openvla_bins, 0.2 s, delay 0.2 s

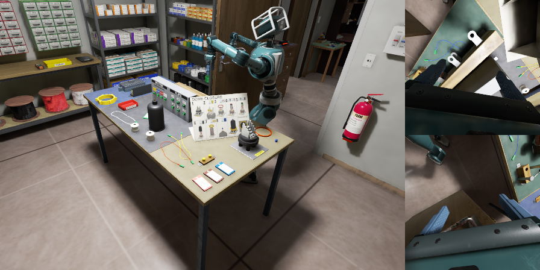R 246 -731 2222, -23 92 32, -85 -3 -53, 110. L 58 -470 1700, -3 84 55, -30 51 -80, 110. Base. Camera 884, 3 -84 -55

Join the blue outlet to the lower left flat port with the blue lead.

108 142 106 140 140 137 255 128 128 128 128 128 128 255 128 128 128
